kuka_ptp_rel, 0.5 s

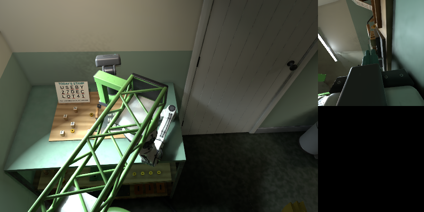R joints 26 8 -28 94 100 -116 13, 646 195 52, -48 88 1, -1 1 -100, 5. Torso joints 500. Base. Camera -98 -224 1266, 57 21 -79, 41 -91 6

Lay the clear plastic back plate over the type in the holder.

PTP_REL {A1 -0.03, A2 0.04, A3 -0.03, A4 0.02, A5 -0.20, A6 0.01, A7 -0.17}
GRIP(15.6)
